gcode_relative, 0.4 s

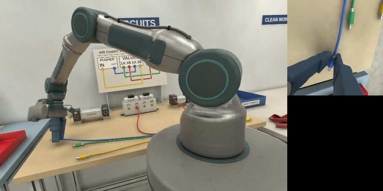R 349 572 890, -31 3 -95, -95 10 31, 12. Base. Camera -332 178 1230, 97 -3 -24, -5 -100 -8

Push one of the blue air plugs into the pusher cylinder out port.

G91 G1 X42.8 Y-42.5 Z52.5 A-0.5 B-2.6 C-21.7 S0.0
